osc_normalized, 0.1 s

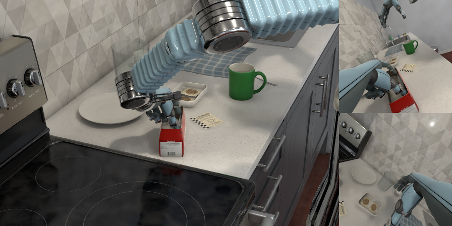R 455 -127 1170, 0 0 -100, 100 0 0, 108, tips 16 23 126, 25 155 127, 7 155 127, -11 156 122, -28 156 103. L 486 186 983, -25 -8 -96, -30 95 0, 29, tips 30 -70 129, 26 -161 125, 7 -69 81, -9 -63 71, -20 -60 62. Camera -54 1335 1684, 38 -80 -47, -91 -42 -3

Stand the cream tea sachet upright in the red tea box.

[0.000, 0.000, 0.000, 0.000, 0.000, 0.000, -1.00, 0.000, 0.000, 0.000, 0.000, 0.000, 0.000, 0.000, 0.000, 0.000, 0.000, 0.000, 0.000, 0.000, 0.000, 0.000, 0.000, 0.000, 0.000, 0.000, 0.000, 0.000, 0.42, 0.000, 0.000, 0.000, 0.000, 0.000, 0.000, 0.000, 0.000, 0.000, 0.000, 0.000, 0.000, 0.000, 0.000, 0.000]
